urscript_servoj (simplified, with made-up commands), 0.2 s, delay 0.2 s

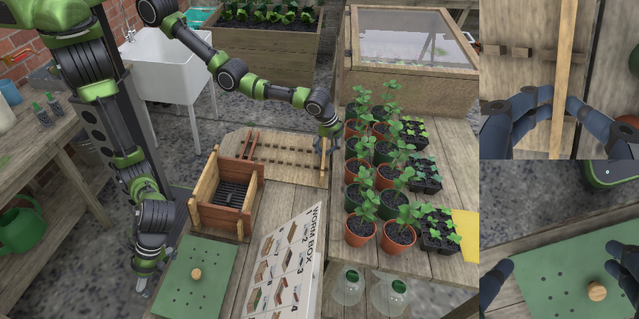R joints 44 13 110 -33 -103 -139, 359 -570 88, -9 9 -99, 19 98 7, 99, tips 0 -59 145, 12 58 147, -12 58 147. L joints -15 51 42 -11 -58 -162, 777 45 67, -5 1 -100, 100 0 -5, 10, tips 0 14 146, 12 -12 147, -12 -13 147. Torso joints 638. Base. Camera 697 -822 864, -21 67 -71, 97 26 -4
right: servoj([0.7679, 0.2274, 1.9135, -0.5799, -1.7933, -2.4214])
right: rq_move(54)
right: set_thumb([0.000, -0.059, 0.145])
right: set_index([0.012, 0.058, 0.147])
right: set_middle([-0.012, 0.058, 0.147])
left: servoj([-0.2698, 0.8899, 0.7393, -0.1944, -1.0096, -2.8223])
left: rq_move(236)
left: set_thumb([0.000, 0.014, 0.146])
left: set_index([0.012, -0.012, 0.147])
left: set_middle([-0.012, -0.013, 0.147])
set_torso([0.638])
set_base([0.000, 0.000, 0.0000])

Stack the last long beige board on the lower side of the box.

left: rq_move(255)
left: set_thumb([0.000, 0.000, 0.139])
left: set_index([0.012, -0.001, 0.142])
left: set_middle([-0.012, -0.003, 0.143])
set_base([0.000, 0.000, 0.0003])
